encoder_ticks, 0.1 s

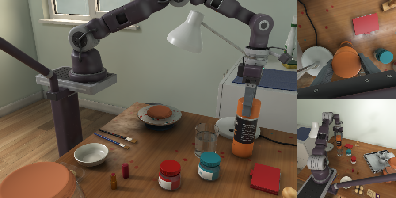R joints -15 61 6 55 -5 65 21, 639 120 172, 0 0 -100, 0 -100 0, 68. Camera 706 -710 527, -42 82 -39, 89 45 0
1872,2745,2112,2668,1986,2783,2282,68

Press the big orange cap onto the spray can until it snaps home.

1871,2753,2111,2672,1986,2772,2282,61
